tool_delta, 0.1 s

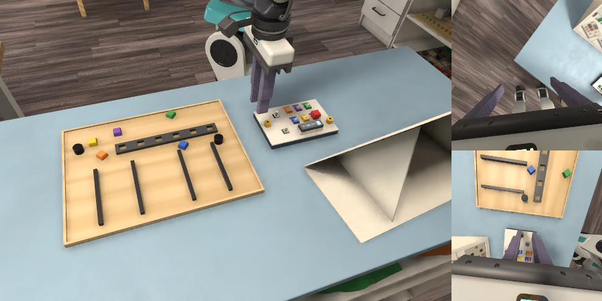R 87 468 543, 0 100 0, -30 0 95, 28. L 520 319 902, 0 100 0, -41 0 -91, 128. Base. Camera 552, 2 76 65, 100 -3 0

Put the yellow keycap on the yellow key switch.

R552507499500501500500 L500500500500500500500 B500500500
